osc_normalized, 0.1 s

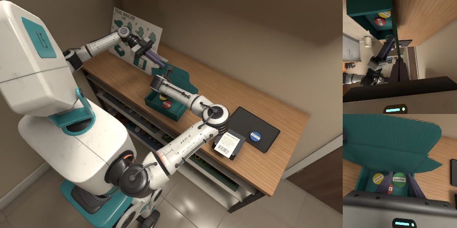R 549 -38 903, 57 2 -82, 4 -100 0, 51. L 582 78 1025, 3 -94 -35, 100 4 -4, 2. Base. Camera -5 -419 1701, 44 34 -83, 59 -81 -2

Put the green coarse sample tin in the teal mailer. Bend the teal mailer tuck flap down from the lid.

[-0.001, 0.003, -0.064, 0.000, 0.000, 0.000, 0.38, 0.000, 0.000, 0.000, 0.000, 0.000, 0.000, 1.00, 0.000, 0.000, 0.000]
